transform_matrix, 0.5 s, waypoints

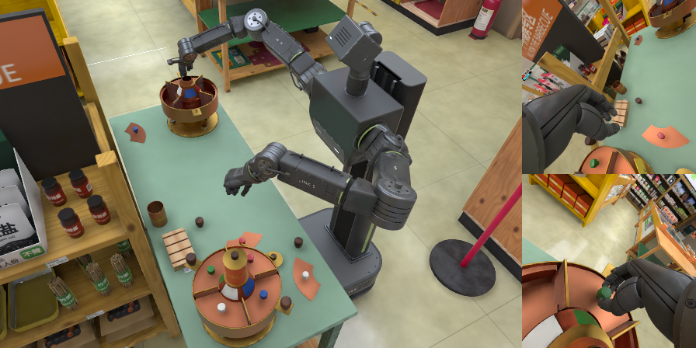R 421 -690 177, 3 6 -100, -8 -99 -7, 15, tips 13 26 104, 20 54 105, 5 53 105, -8 36 47, -18 35 43. L 510 121 313, 0 0 -100, -69 72 0, 10, tips 12 -28 104, 20 -51 105, 6 -51 105, -9 -34 56, -19 -34 49. Base. Camera 775 791 1170, -30 -61 -74, -90 44 1
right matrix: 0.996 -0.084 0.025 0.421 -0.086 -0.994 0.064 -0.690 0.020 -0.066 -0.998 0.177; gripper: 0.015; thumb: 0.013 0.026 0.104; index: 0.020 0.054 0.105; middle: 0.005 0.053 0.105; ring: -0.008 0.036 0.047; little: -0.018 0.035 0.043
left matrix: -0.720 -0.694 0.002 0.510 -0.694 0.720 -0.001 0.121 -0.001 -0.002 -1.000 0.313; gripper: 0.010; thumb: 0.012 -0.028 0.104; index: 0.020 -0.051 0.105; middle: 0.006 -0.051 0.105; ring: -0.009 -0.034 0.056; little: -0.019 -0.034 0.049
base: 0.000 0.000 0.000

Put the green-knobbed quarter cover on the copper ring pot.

right matrix: 0.996 -0.084 0.025 0.421 -0.084 -0.996 -0.013 -0.688 0.026 0.011 -1.000 0.174; gripper: 0.000; thumb: 0.013 0.036 0.101; index: 0.019 0.049 0.103; middle: 0.005 0.049 0.103
left matrix: -0.720 -0.694 0.002 0.510 -0.694 0.720 -0.003 0.121 0.000 -0.004 -1.000 0.313; thumb: 0.012 -0.027 0.104; middle: 0.005 -0.051 0.105; ring: -0.009 -0.034 0.055; little: -0.018 -0.034 0.049
